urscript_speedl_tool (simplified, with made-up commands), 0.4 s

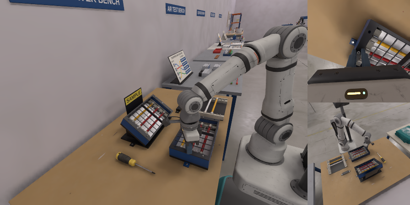R 107 460 443, 1 100 0, -3 0 100, 13. Base. Camera 532, -4 46 89, 100 8 0

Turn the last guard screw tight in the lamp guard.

speedl(in_tool([0.000, 0.000, 0.000, 0.00, 0.00, -0.01]), a=5)
rq_move(251)
set_base([0.000, 0.000, 0.000])
